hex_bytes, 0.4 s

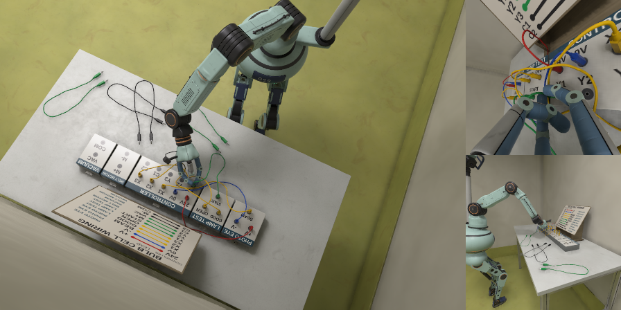R 10 1429 342, 25 48 -84, -13 87 47, 14, tips 0 27 99, 7 4 146, -9 3 147. Base. Camera 1531, 11 95 30, 99 -11 0

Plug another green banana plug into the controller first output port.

80B8B5861800800800FF3800800800800800800800800800800800800
